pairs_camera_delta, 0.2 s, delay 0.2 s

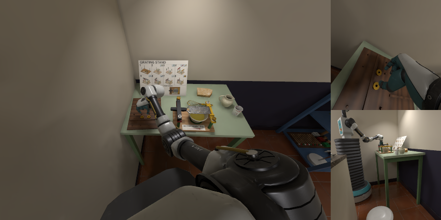R -155 17 794, 0 66 75, -99 -13 11, 23, tips 15 20 124, 15 73 125, 6 43 74, -10 40 66, -21 39 60. Base. Head -26 49. Camera 1548, 0 -66 -75

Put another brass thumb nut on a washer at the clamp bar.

position x=-24 y=+15 z=+21 rotation rx=-0.1 ry=-5.1 rz=-5.9 thumb thumb_x=+0 thumb_y=+0 thumb_z=+0 index index_x=+0 index_y=+0 index_z=+0 middle middle_x=+0 middle_y=+0 middle_z=-1 ring ring_x=+0 ring_y=+0 ring_z=+0 little little_x=+1 little_y=+0 little_z=-1 | base forward=+0 left=+0 turn_left=+0.0
